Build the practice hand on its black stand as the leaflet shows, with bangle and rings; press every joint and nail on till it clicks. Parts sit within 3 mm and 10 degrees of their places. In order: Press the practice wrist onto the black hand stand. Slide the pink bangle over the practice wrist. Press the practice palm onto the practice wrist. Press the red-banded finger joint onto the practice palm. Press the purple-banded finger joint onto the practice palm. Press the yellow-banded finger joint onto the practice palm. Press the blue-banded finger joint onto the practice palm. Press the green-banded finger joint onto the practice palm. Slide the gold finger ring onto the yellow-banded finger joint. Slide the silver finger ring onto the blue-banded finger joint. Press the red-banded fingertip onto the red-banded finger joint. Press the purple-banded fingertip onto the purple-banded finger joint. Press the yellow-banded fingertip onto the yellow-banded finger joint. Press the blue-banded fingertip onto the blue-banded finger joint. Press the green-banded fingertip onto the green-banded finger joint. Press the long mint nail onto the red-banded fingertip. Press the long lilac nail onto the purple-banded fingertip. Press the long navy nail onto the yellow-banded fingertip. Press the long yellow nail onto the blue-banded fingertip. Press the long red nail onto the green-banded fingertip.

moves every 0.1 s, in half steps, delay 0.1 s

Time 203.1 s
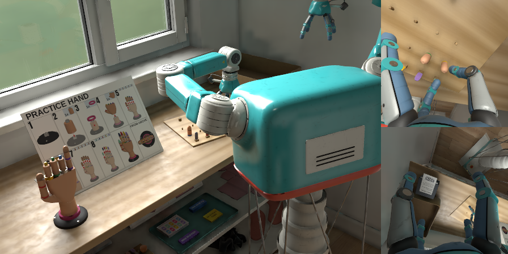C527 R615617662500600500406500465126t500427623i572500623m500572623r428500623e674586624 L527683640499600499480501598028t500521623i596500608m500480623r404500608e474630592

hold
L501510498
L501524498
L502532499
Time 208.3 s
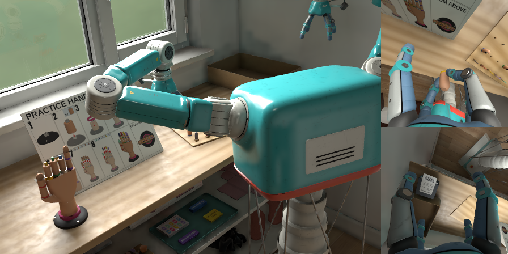C527 R615617662500600500406500465126t500427623i572500623m500572623r428500623e674586624 L466653575499600500469500595011t500512622i575500622m500488622r425500622e434608511

L430470424500496500500e550472392
L430472422498496501500e552480406
L427472421498496501500m500521487e553484416
L428470423500496500500e550488429
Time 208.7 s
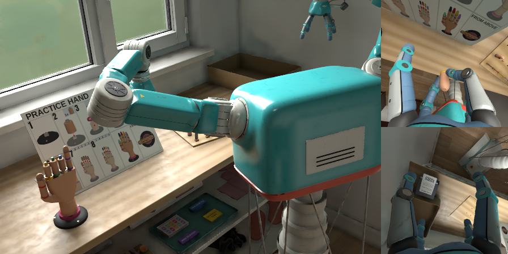C527 R615618662500600500406500465126t500427623i572500623m500572623r428500623e674586624 L451647559500600500466500594011t500512622i575500622m500488622r425500622e445602487

L428470423500496500500
L428472423500496500500
L429472425500496500500
L430472424498496501500
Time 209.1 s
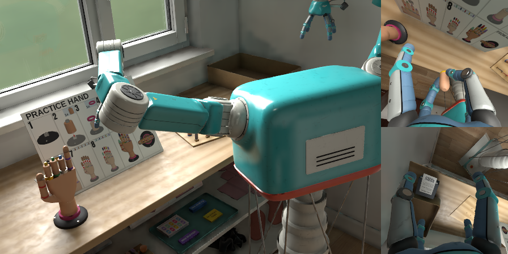C527 R615617662500600500406500465126t500427623i572500623m500572623r428500623e674586624 L435641542500600500463500593011t500512622i575500622m500488622r425500622e455600473

L430472424499496502500
L430470422501496502500e513506486
L430470422500496500500
L428472423498496501500
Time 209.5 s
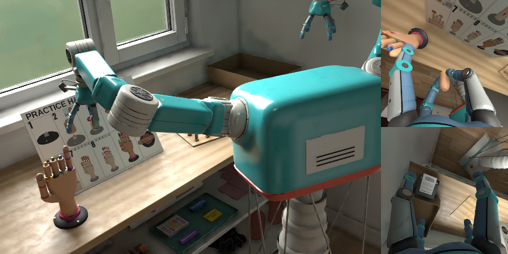C527 R615618662500600500406500465126t500427623i572500623m500572623r428500623e674586624 L419635525500600500461500592011t500512622i575500622m500488622r425500622e460600468

L428476423498496501500
L429482425
L431490426501498502500
L439506434501496502500
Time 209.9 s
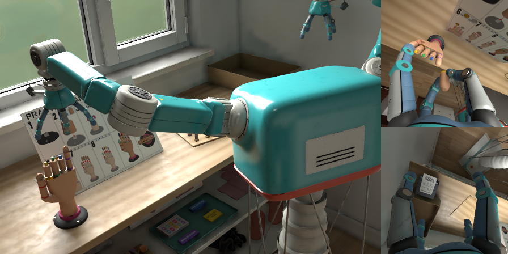C527 R615617662500600500406500465126t500427623i572500623m500572623r428500623e674586624 L403630509501600500458500591011t500512622i575500622m500488622r425500622e459600470

L452524447e485512506
L467536464498498501500
L482542482
L495536495
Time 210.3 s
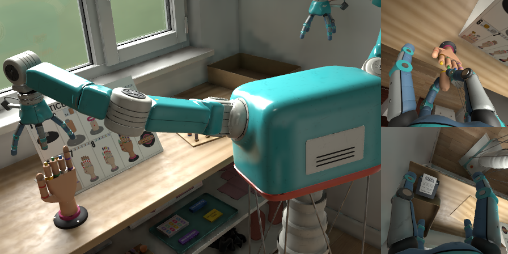C527 R615617662500600500406500465126t500427623i572500623m500572623r428500623e674586624 L392635497501600500456500590011t500512622i575500622m500488622r425500622e457601471

L500524500
L500512500
hold
L501498498
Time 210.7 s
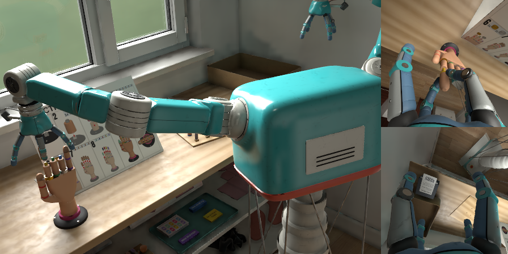C527 R615617662500600500406500465126t500427623i572500623m500572623r428500623e674586624 L391641496500600500456500590011t500512622i575500622m500488622r425500622e457602470

L501498498
hold
L500500500502500501500
L499504498
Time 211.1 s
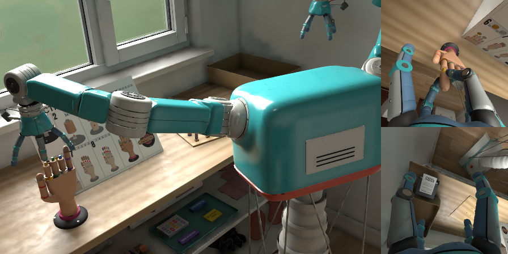C527 R615617662500600500406500465126t500427623i572500623m500572623r428500623e674586624 L391641496500600500456500590011t500512622i575500622m500488622r425500622e457602470

L501506496502500501500
L501504498
L500504500
L500504500
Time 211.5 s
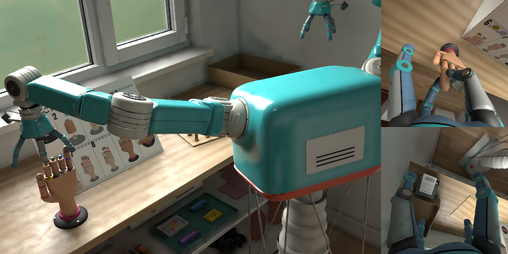C527 R615617662500600500406500465126t500427623i572500623m500572623r428500623e674586624 L391643496499600501456499590011t500512622i575500622m500488622r425500622e458602469

L500506500
L500506500
L500504500
hold
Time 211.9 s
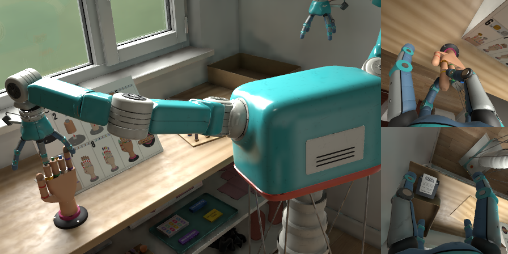C527 R615617662500600500406500465126t500427623i572500623m500572623r428500623e674586624 L391644496499600501456498590011t500512622i575500622m500488622r425500622e458603469

hold
hold
L500506500
L500510500
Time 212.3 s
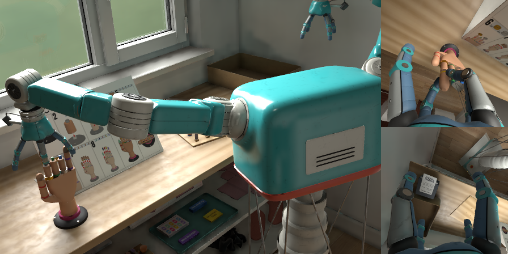C527 R615617662500600500406500465126t500427623i572500623m500572623r428500623e674586624 L391644496499600501456498590011t500512622i575500622m500488622r425500622e458603469

L500512500
L499514498
L499518498t500484490m500522486
L498520501
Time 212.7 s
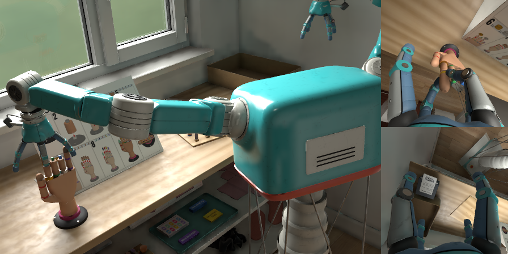C527 R615617662500600500406500465126t500427623i572500623m500572623r428500623e674586624 L392646496499600502456498590011t500512622i575500622m500488622r425500622e458603469

Lt500483489m500524485
Lt500482489m500525484
L498502499t500481487m500527481
L499494498t500480487m500528481
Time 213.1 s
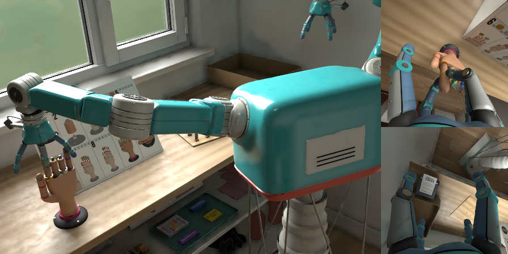C527 R615618662500600500406500465126t500427623i572500623m500572623r428500623e674586624 L391647496499600502456498590010t500512622i575500622m500488622r425500622e458603468

hold
L499496498m500528480
hold
Lt500481488m500527481
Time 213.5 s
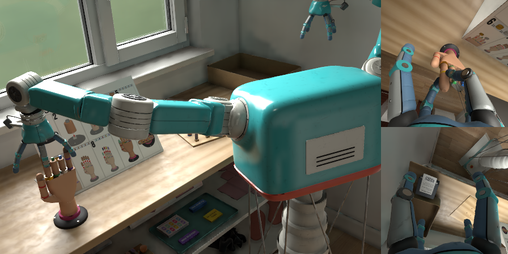C527 R615617662500600500406500465126t500427623i572500623m500572623r428500623e674586624 L391646496499600501456499590011t500512622i575500622m500488622r425500622e458603469

Lt500486491m500521487
Lt500495497m500508496
Lt500501500m500499500
Lt500502500m500498500
Lt500503500m500497500
Lt500503500m500496500
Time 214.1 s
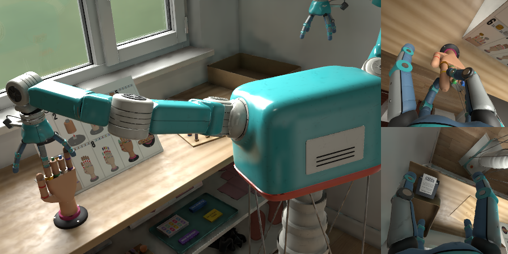C527 R615617662500600500406500465126t500427623i572500623m500572623r428500623e674586624 L391646496499600501456498590015t500514622i575500622m500485622r425500622e458603469

hold
Lt500502500i506500497m500497500r494500497
Lt500503500i513500493m500497500r488500494
Lt500503501i516500490r488500493
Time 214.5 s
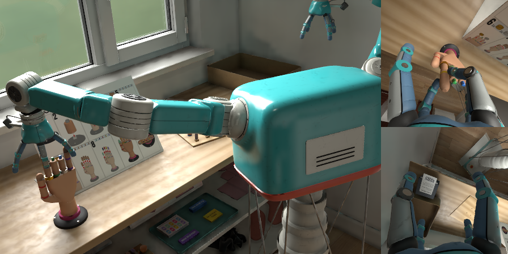C527 R615617662500600500406500465126t500427623i572500623m500572623r428500623e674586624 L391646496499600501456498590022t500517622i577500621m500482622r422500621e458603469

Li513500492m500498501r489500493
Li510500493r494500495
L502496499t500501500i506500495r494500495
L502484499i503500497
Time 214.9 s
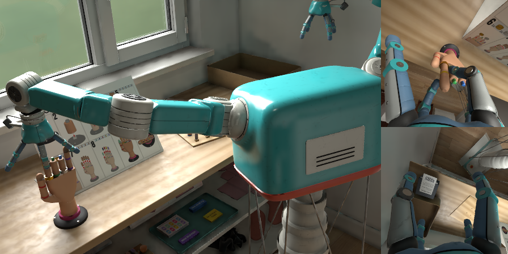C527 R615617662500600500406500465126t500427623i572500623m500572623r428500623e674586624 L391646496499600501456498590027t500520623i594500611m500480623r412500615e458603469

L500470500i502500498
L500458500e491500507
L502452499r496500497
L508450506
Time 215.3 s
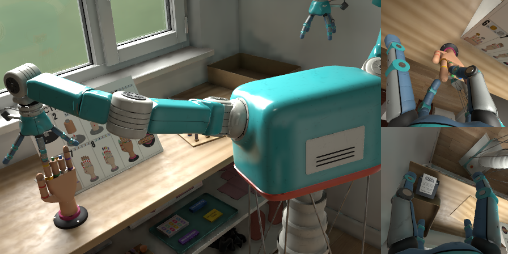C527 R615617662500600500406500465126t500427623i572500623m500572623r428500623e674586624 L391639496499600502456498590027t500520623i594500611m500479623r411500615e458602470

L518454520500502500500i503500497r496500497
L537468548i503500497r497500497
L555488569499504498500r497500497
L564502579r497500497
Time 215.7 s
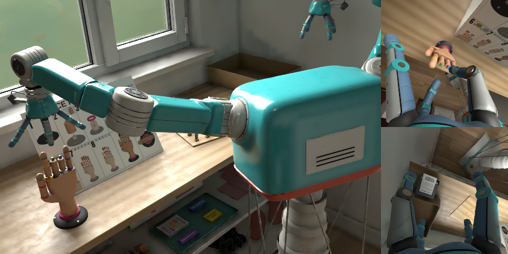C527 R615617662500600500406500465126t500427623i572500623m500572623r428500623e674586624 L397632504499600501457499590027t500520623i594500611m500479623r408500612e458600470

L565512583500504500500r498500498e505504495
L565516583500504500500e498506499
L563518582500504500500e491502507
L565520581501506498500e487500512
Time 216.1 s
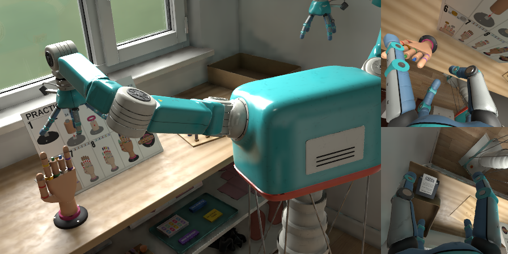C527 R615617662500600500406500465126t500427623i572500623m500572623r428500623e674586624 L412635522499600501460499592027t500520623i594500611m500479623r410500614e459601469

L565522581501506498500r496500497e480502518
L563520582500504500500
L565520581500504500500
L565520581500506500500r497500497
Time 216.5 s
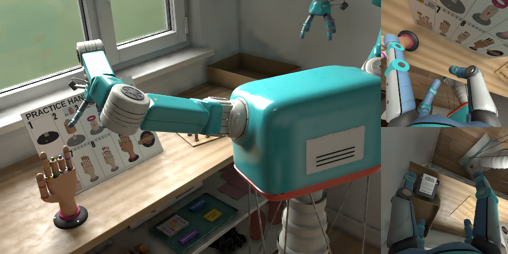C527 R615617662500600500406500465126t500427623i572500623m500572623r428500623e674586624 L426640540499600500464499593027t500520623i594500611m500479623r408500612e455600473

L565520581500506500500r497500497
L565520581499506498500r497500497
L563520582r498500498
L563520582502504499500
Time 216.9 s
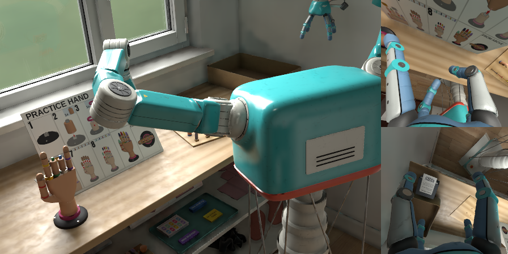C527 R615617662500600500406500465126t500427623i572500623m500572623r428500623e674586624 L440645558500600500468500595027t500520623i594500611m500479623r407500612e446601485

L565520581502506499500
L565520581500506500500r498500498
L563520582500506500500r498500498
L565520581500506500500r498500498e476526611
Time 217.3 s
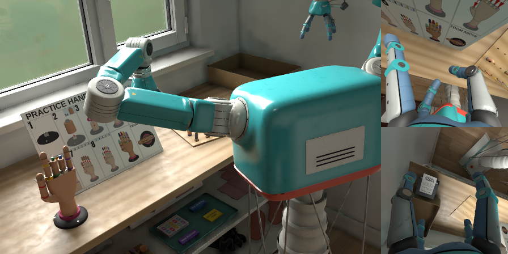C527 R615617662500600500406500465126t500427623i572500623m500572623r428500623e674586624 L454650576499600500472500596027t500520623i594500611m500479623r409500613e436607505

L565520581500504500500
L565520583500504500500
L565524581500504500500r496500497
L562530578502504499500
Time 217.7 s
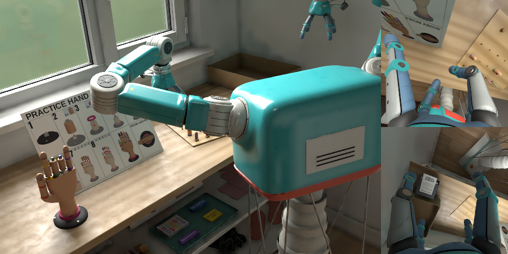C527 R615617662500600500406500465126t500427623i572500623m500572623r428500623e674586624 L469655595499600499475501597027t500520623i594500611m500479623r410500614e433613530

L558538573502506499500
L555550568r497500497
L548560559500504500500r497500497
L532564541r497500497e518532547
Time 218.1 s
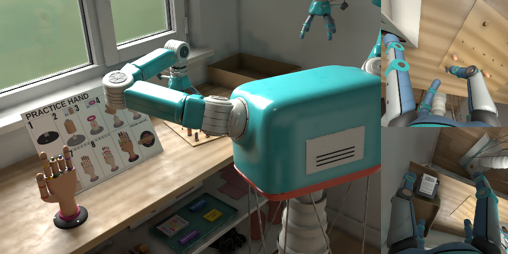C527 R615617662500600500406500465126t500427623i572500623m500572623r428500623e674586624 L481666611500600499478501598027t500520623i594500611m500479623r407500611e437620552

L522564525502502499500r498500498e513528530
L510554512502502499500
L505544505
L502532501500502500500r498500498
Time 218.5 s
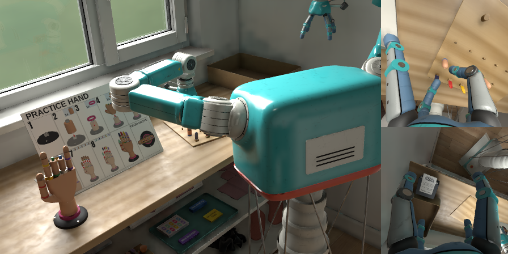C527 R615617662500600500406500465126t500427623i572500623m500572623r428500623e674586624 L485679616500600499480501598027t500520623i594500610m500479623r408500612e440626560

L501518498r498500498
L499506498r498500498
L499500498
hold
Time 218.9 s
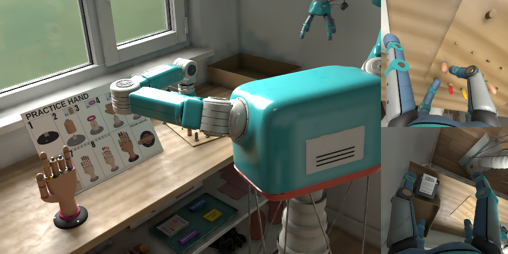C527 R615617662500600500406500465126t500427623i572500623m500572623r428500623e674586624 L486683616500600499481501598027t500520623i594500610m500479623r410500614e440629560

Li503500497r496500497
L501500498
L501510498
L501522498r497500497
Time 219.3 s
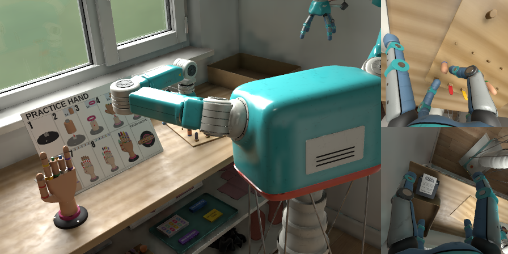C527 R615617662500600500406500465126t500427623i572500623m500572623r428500623e674586624 L486684616500600499481501598027t500520623i594500610m500479623r408500612e440629560

L499530498r497500497
L499532498502500501500r497500497
L502530499r498500498
L502522499
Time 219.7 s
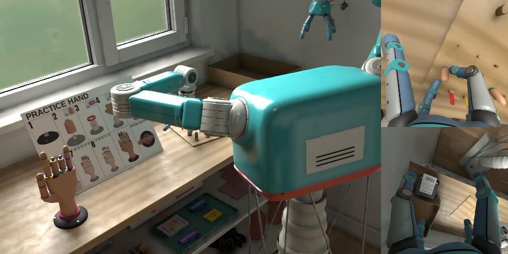C527 R615617662500600500406500465126t500427623i572500623m500572623r428500623e674586624 L486691616499600500481500598027t500520623i594500610m500479623r407500612e440632560

L499516498
L499510498r496500496
hold
hold
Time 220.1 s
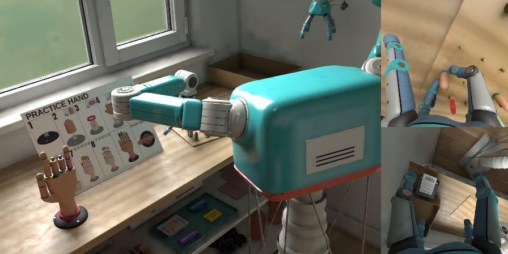C527 R615617662500600500406500465126t500427623i572500623m500572623r428500623e674586624 L486694616499600500481500598027t500520623i594500610m500479623r408500612e440635560

hold
Lt500496501i502500498m500505500
hold
Lt500495500m500506500
Lt500496499
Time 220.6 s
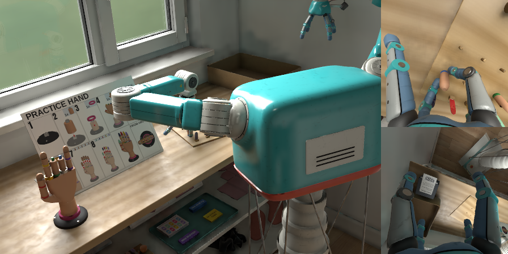C527 R615617662500600500406500465126t500427623i572500623m500572623r428500623e674586624 L486694616499600500481500598021t500517624i594500611m500483624r408500612e440635560

Lt500490495i501500499m500514493r497500497
Lt500497500i503500498m500503500r496500496
Lt500493497i502500499m500512494r497500497
Lt500486492i499500500m500521487r499500499
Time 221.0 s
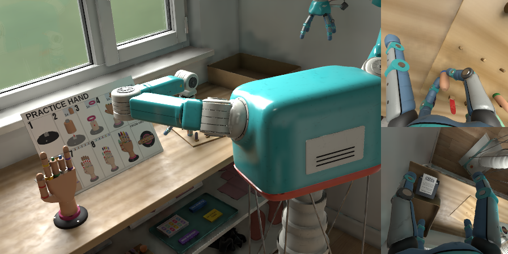C527 R615617662500600500406500465126t500427623i572500623m500572623r428500623e674586624 L486694616499600500481500598014t500514623i594500611m500486623r408500612e440635560

Lt500481487i495500504m500528480r502500502
Lt500484490i493500505m500523485r504500503
L500490500t500485491i495500504m500522486r504500503
L500478500i497500502r504500503
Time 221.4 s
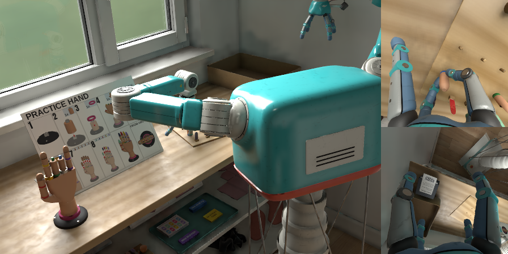C527 R615617662500600500406500465126t500427623i572500623m500572623r428500623e674586624 L486694616499600500481500598011t500512622i587500616m500488622r411500615e440635560

L499468498m500523485r504500502
L501468498r502500502
L501478498i498500501r502500501
Li497500502r504500502
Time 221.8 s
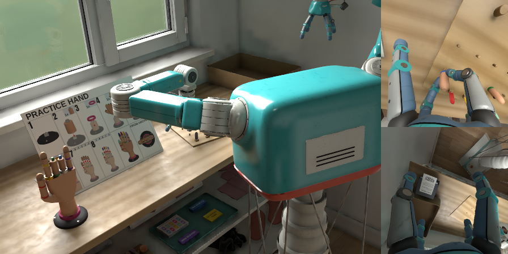C527 R615617662500600500406500465126t500427623i572500623m500572623r428500623e674586624 L486689616499600500481500598011t500512622i585500617m500488622r415500618e440632560

hold
Li497500502r504500502
Li499500501m500523486r504500502
L501488498
L499474498
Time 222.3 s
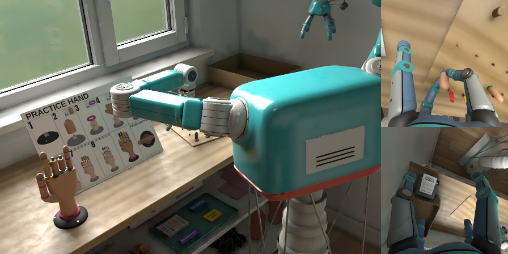C527 R615617662500600500406500465126t500427623i572500623m500572623r428500623e674586624 L486688616499600500481500598011t500512622i582500619m500488622r421500620e440632560

L495450491500498500500i502500498r503500501
L489428476500496500500t500486492m500522486
L480416460500496500500m500521487
L471422442500496500500
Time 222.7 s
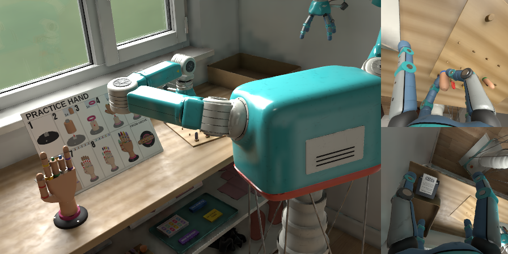C527 R615617662500600500406500465126t500427623i572500623m500572623r428500623e674586624 L484676613499600500479500598011t500512622i581500620m500488623r424500622e439627558

L461430428500496500500t500487493m500520488
L456442419499496498500m500519488
L452452414498496499500t500488493
L451462410498496501500m500518489
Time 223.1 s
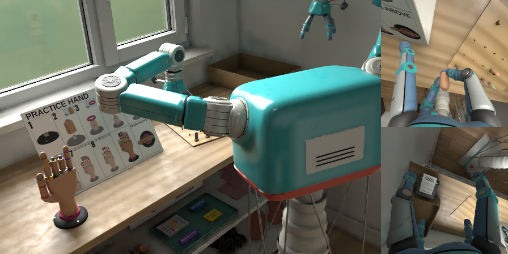C527 R615617662500600500406500465126t500427623i572500623m500572623r428500623e674586624 L475662597500600501476499597011t500512622i580500620m500488622r424500622e434618541

L451466410500494500500t500488493m500518490
L449468409500494500500
L447468409500496500500
L446468412500496500500
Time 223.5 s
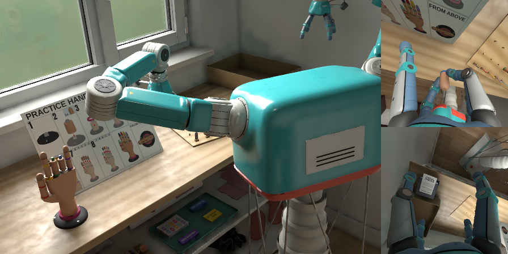C527 R615617662500600500406500465126t500427623i572500623m500572623r428500623e674586624 L463655577500600500472499596011t500512622i580500620m500488623r424500622e433610515

L444466412498494501500
L442466413500494500500t500489494m500517490e557472394
L438468416500494500500
L437468418500494500500
